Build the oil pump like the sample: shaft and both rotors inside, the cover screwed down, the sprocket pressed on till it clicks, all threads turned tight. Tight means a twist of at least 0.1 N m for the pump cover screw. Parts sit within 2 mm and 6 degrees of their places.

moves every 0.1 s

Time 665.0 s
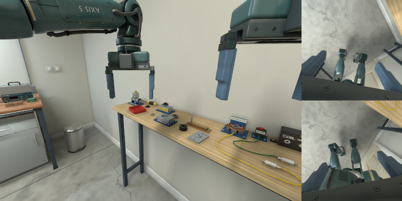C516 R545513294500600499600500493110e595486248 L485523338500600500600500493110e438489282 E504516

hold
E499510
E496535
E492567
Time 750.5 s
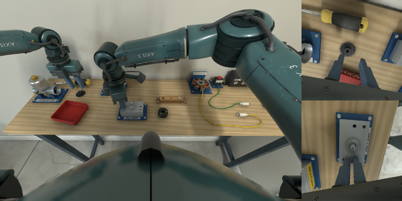C550 R473597325501600500528500404009e543526311 L414596351500600499600500499034e384523285 E500550

R500500500500555500500
R500500500500554500500e497491498
R500500500500555500500
R500500500500555500500
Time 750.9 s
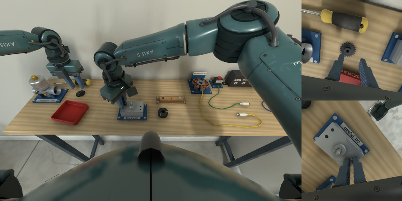C550 R473597325501600500440501420009e543523310 L414596351500600499600500499034e384523285 E500550

R500501500500555500500
R500501500500555500500
R500501500500554500500
R500501500500555500500
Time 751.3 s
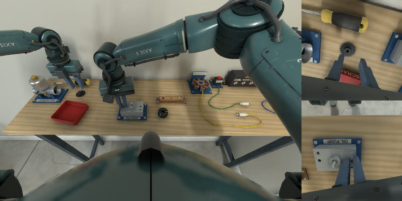C550 R473597325502600500402502480009e541520309 L414596351500600499600500499034e384523285 E500550

R500501500500552500500
R500501500500542500500e496492497
R500501500500530500500
R501501500500525500500
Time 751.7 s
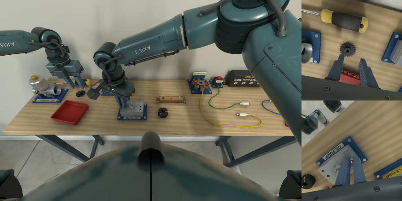C550 R473597325501600500411501546009e540516308 L414596351500600499600500499034e384523285 E500550

R501501500500523500500
R501501500500518500500
R500500500500491500500
hold
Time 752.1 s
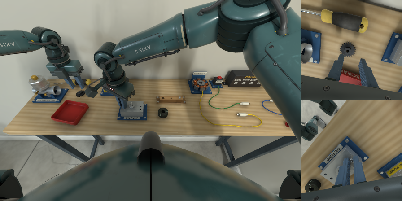C550 R473597325501600500414501551009e540516308 L414596351500600499600500499034e384523285 E500550

hold
hold
hold
R500500500500500500510
R500500500500500500508
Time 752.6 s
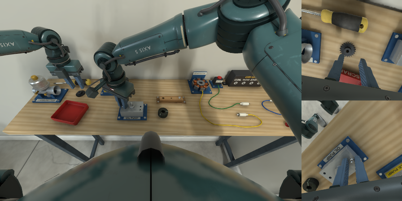C550 R473597325501600500414501550019e540516308 L414596351500600499600500499034e384523285 E500550

hold
hold
R500497500500497500500
R500493500500493500500
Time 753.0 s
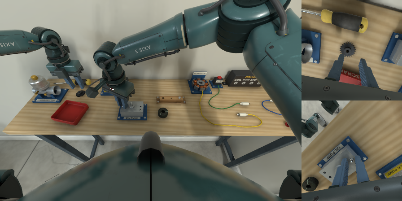C550 R473596325501600500412501547017e540516308 L414596351500600499600500499034e384523285 E500550

R500489500500489500500
R500486500500486500500
R500485500500485500500
R500488500500488500500
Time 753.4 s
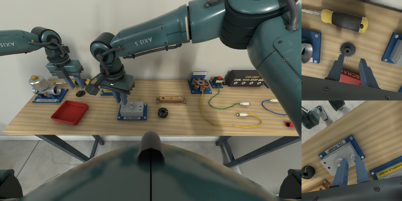C550 R473591325501600500404501529017e541514308 L414596351500600499600500499034e384523285 E500550

R500492500500480500500
R500496500500462500500
R500499500500450500500
R500501500500446500500
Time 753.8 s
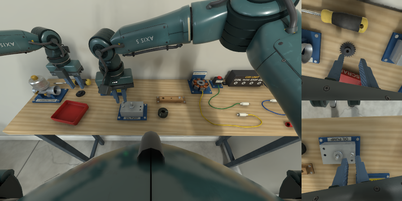C550 R473589325501600500404501471017e543516308 L414596351500600499600500499034e384523285 E500550

R500500501500444500500
R500500500500445500500
R500500500500445500500
R500501500500445500500
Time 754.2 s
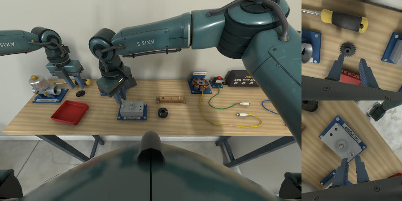C550 R473589325501600500457501410017e544520310 L414596351500600499600500499034e384523285 E500550

R499500500500446500500
R500500500501445500500e501503501
R500500500500444500500
R500500500500445500500
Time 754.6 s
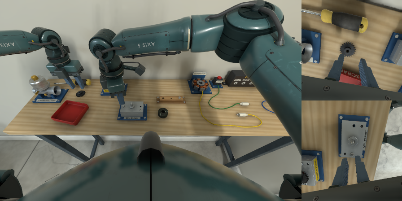C550 R473589325501600500528500404017e544523310 L414596351500600499600500499034e384523285 E500550

R500500500500445500500
R500500500500445500500
R500500500500457500500
R500500500500480500500
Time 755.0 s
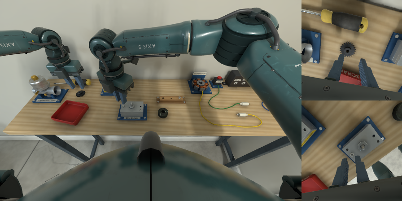C550 R473589325501600500588499452017e545526311 L414596351500600499600500499034e384523285 E500550

R500500500500495500500
hold
hold
R510495502500498500503
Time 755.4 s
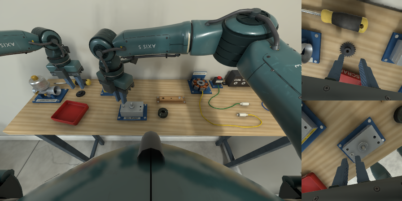C550 R473589325501600500589499454017e545526311 L414596351500600499600500499034e384523285 E500550

R522492506500495500500
R535495510500493500500
R543501512500491500500
R547506513500490500500
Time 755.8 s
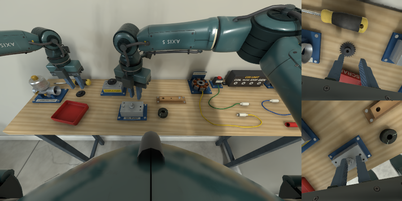C550 R489588329501600500594499465020e558525312 L414596351500600499600500499034e384523285 E500550

R548508512500490500500
R548508512500490500500e541502494
R548508513500490499500e539502492
R547507513499490499500e537502490
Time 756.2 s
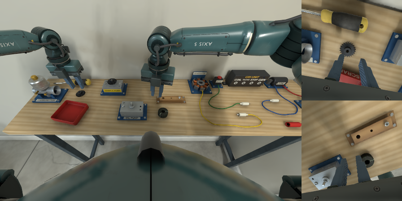C550 R510591334501600500598499479020e577526309 L414596351500600499600500499034e384523285 E500550

R547507513499489500500
R547508513500489500500
R545508512500490499500
R537506510500492499500
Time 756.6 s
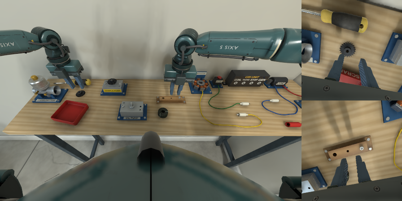C550 R528594339501600499600499493020e592528304 L414596351500600499600500499034e384523285 E500550

R528504508500495500500
R515502504500497500500
hold
hold
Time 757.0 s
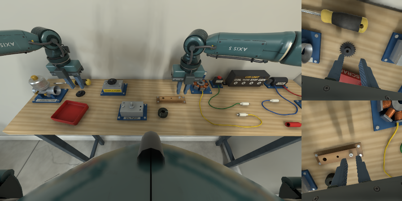C550 R536595341501600499600499499020e597529301 L414596351500600499600500499034e384523285 E500550

R499500500
hold
hold
R500509500
R499518500
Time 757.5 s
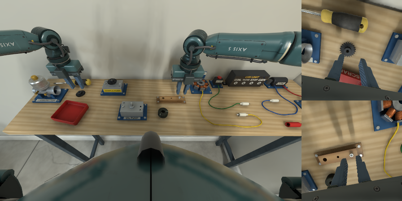C550 R535596341501600499600499499020e597530301 L414596351500600499600500499034e384523285 E500550

R500521500
R500516501
R500509500
R500504500
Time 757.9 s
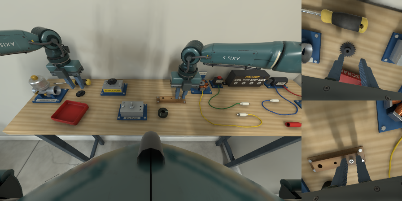C550 R535604341501600499600499499020e596533302 L414596351500600499600500499034e384523285 E500550

R500501500
hold
R500500500500500500480
hold
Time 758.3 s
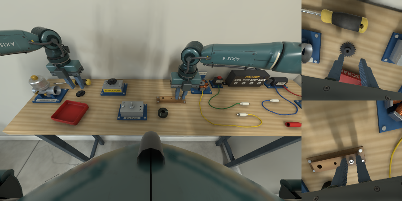C550 R535604341501600499600499499020e596533302 L414596351500600499600500499034e384523285 E500550

hold
hold
hold
hold
R499487500
